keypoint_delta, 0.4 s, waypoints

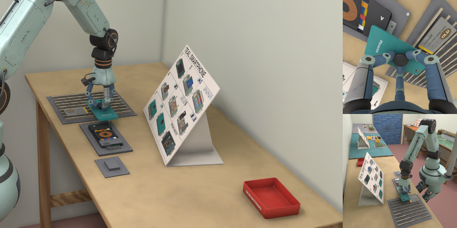R -188 845 1862, 0 100 1, -40 -1 92, 28, tips 0 -21 146, 20 12 145, -19 11 145. Base. Camera 907, 3 42 91, 100 -7 0

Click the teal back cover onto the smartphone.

R518505402497500512509501484t500524487i470482480m530483480
